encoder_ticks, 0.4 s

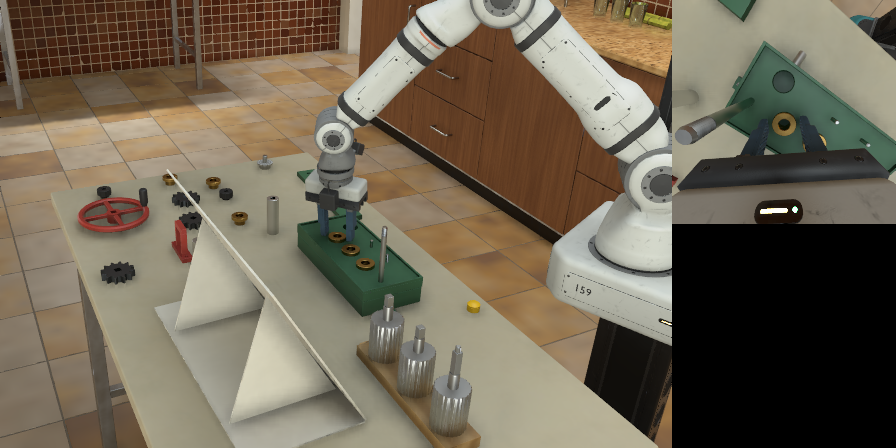R joints 62 42 99 -11 42 -70, 290 -502 68, -13 -3 -99, -29 96 1, 44. Torso joints 510. Base. Camera 1324 315 776, -69 -55 -47, -64 77 4
2756,2525,3173,1917,2524,1250,44,510,0,0,2048

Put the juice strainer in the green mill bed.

2758,2442,3155,1935,2623,1223,44,510,0,0,2048
